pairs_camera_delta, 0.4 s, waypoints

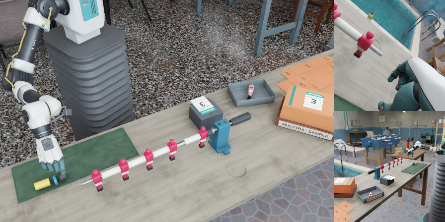R -386 207 1164, 2 75 66, 47 58 -67, 28, tips 15 17 124, 15 77 125, 6 43 74, -10 41 65, -22 40 58. Base. Camera 1060, -2 -74 -67

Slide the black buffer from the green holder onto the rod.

position x=-30 y=+20 z=+77 rotation rx=+0.3 ry=-1.0 rz=-1.3 grip=+1 index index_x=+0 index_y=+0 index_z=+0 ring ring_x=+0 ring_y=-1 ring_z=+1 little little_x=+0 little_y=-1 little_z=+1 | base forward=+0 left=+0 turn_left=+0.0
